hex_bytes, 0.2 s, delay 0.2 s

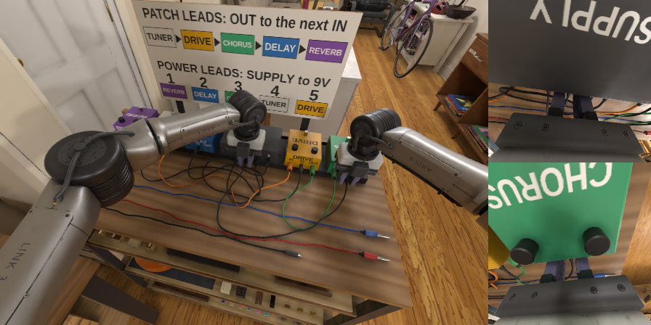R 286 464 377, 0 100 1, 97 0 -23, 19. L 6 462 443, 0 100 1, 97 0 -24, 16. Base. Camera 517, 0 73 68, 100 0 0

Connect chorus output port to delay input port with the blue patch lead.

7ED7FE7CD800800800D357E77FF7B9800800800D35800800800
